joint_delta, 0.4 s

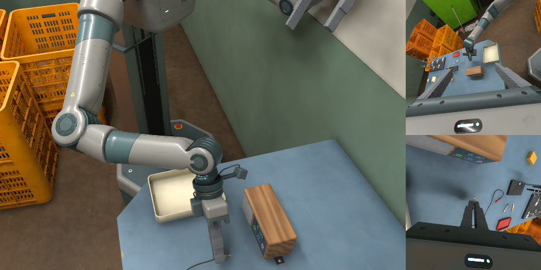R joints 34 53 -31 92 -146 83 -32, 675 -568 47, 39 -31 -87, 67 -55 50, 6. L joints 76 -10 -18 73 71 -109 116, 641 -162 466, -11 -74 -66, -78 47 -40, 128. Torso joints 735. Camera 856 -894 834, -40 58 -71, 82 57 0

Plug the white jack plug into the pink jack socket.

R510487493495492506503494
